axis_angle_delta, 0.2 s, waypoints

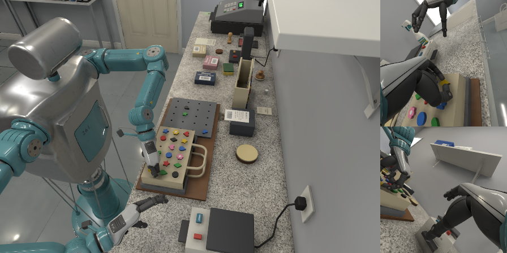R 489 -316 154, 58 52 -63, 45 45 77, 96, tips 15 -12 123, 21 106 124, 4 106 125. L 426 -130 82, -2 -5 -100, -61 79 -3, 6, tips 18 -31 106, 18 -60 108, 7 -44 66. Base. Camera 654 -612 859, -12 69 -72, 99 17 0

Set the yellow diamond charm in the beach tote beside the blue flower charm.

right position: 0.0 0.0 0.0
left position: 0.0 0.0 -0.1; gripper: 0.4; thumb: -0.1 0.0 0.0; index: 0.0 0.1 0.0; middle: 0.0 0.0 0.0
